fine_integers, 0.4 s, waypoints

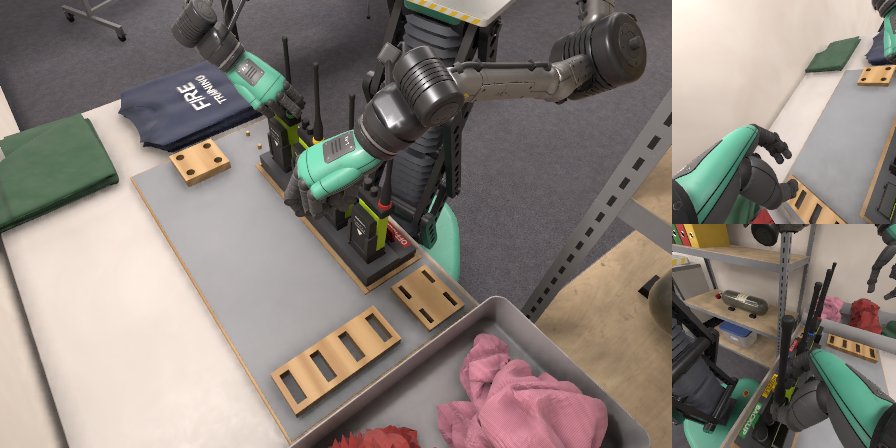R 365 -98 227, -51 3 -86, 14 99 -5, 26, tips 15 26 124, 23 68 126, 6 67 125, -10 40 66, -21 39 60. L 581 177 313, 0 -2 -100, -70 71 -1, 30, tips 15 -24 124, 24 -69 126, 7 -69 125, -10 -40 66, -22 -39 59. Base. Camera 888 441 786, -48 -39 -79, -63 78 0
36546,-9786,22682,-2001,-25991,176,2624,1468,2615,12441,2349,6785,12590,630,6693,12536,-995,3987,6633,-2147,3872,5980,58143,17691,31280,11874,-28966,227,2957,1536,-2443,12412,2382,-6879,12567,653,-6922,12511,-967,-3966,6581,-2163,-3910,5947,0,0,0

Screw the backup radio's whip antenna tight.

36555,-9813,22673,-2024,-25989,186,1646,1468,3115,12441,2349,6135,12589,630,6193,12536,-1001,3987,6600,-2124,3868,5985,58088,17710,31214,11871,-28962,239,2954,1534,-2399,12419,2380,-6965,12558,644,-6814,12517,-970,-3981,6533,-2149,-3919,5949,1,5,5
